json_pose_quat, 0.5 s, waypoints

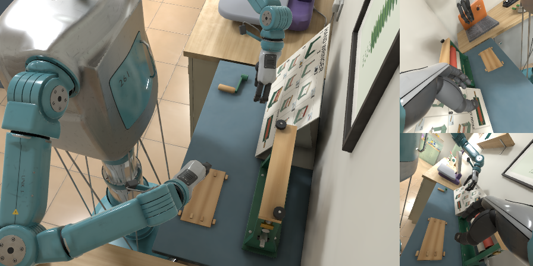R 342 -200 248, -2 29 -96, 40 88 26, 41, tips 15 19 124, 24 75 125, 6 75 125. L 434 174 228, -12 7 -99, -30 95 10, 41, tips 16 -18 124, 24 -75 126, 6 -74 125. Base. Camera 506 -688 1145, -17 57 -80, 96 29 0
{"right": {"position": [0.342, -0.200, 0.248], "rotation": [0.041, -0.201, -0.969, -0.141], "gripper": 0.041, "thumb": [0.015, 0.019, 0.124], "index": [0.024, 0.075, 0.125], "middle": [0.006, 0.075, 0.125]}, "left": {"position": [0.434, 0.174, 0.228], "rotation": [0.054, 0.153, -0.986, -0.042], "gripper": 0.041, "thumb": [0.016, -0.018, 0.124], "index": [0.024, -0.075, 0.126], "middle": [0.006, -0.074, 0.125]}, "base": [0.000, 0.000, 0.000]}

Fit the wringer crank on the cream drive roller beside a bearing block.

{"right": {"position": [0.342, -0.199, 0.247], "rotation": [0.044, -0.200, -0.969, -0.141], "gripper": 0.040, "index": [0.025, 0.075, 0.125]}, "left": {"position": [0.345, 0.302, 0.107], "rotation": [0.098, -0.005, -0.995, -0.017]}}
